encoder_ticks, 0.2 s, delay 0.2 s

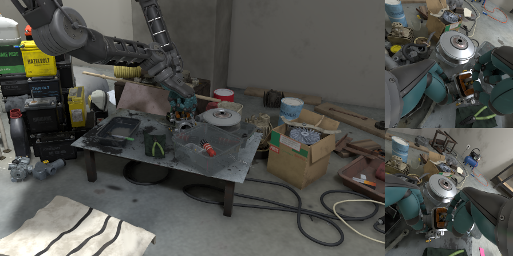R joints 24 1 -65 61 -17 -65 88, 484 17 99, 1 0 -100, 95 -30 1, 0, tips 17 38 106, 20 54 108, 7 44 66, -10 42 59. L joints 57 16 -134 52 50 9 120, 478 69 59, -28 -69 -66, -89 -8 46, 18, tips 15 -23 124, 15 -68 125, 7 -45 63, -10 -43 56. Torso joints 9. Base. Camera 459 -1126 639, 4 89 -46, 100 -4 2
2317,2061,1307,2739,1854,1304,3053,0,17,38,106,20,54,108,7,44,66,-10,42,59,2697,2230,519,2642,2612,2145,3419,18,15,-23,124,15,-68,125,7,-45,63,-10,-43,56,9,0,0,2048

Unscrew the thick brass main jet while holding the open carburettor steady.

2388,2198,1190,2812,2073,1586,2686,0,20,53,98,22,38,98,7,45,65,-10,43,58,2694,2232,526,2645,2612,2142,3413,3,17,-32,123,16,-59,123,7,-45,63,-10,-43,56,9,0,0,2048
